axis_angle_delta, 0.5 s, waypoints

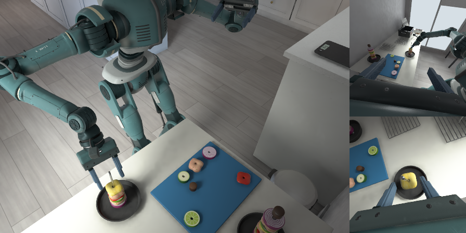R 409 -501 140, 51 -11 -86, -21 -98 1, 63. L 403 98 436, 11 -93 -36, -99 -7 -12, 110. Base. Camera 829 -681 853, -45 52 -72, 75 66 0

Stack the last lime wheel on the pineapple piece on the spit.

right position: 7.3 2.4 5.7; rotation: 0.00 0.04 1.00 3.5
left position: 0.0 0.0 0.0
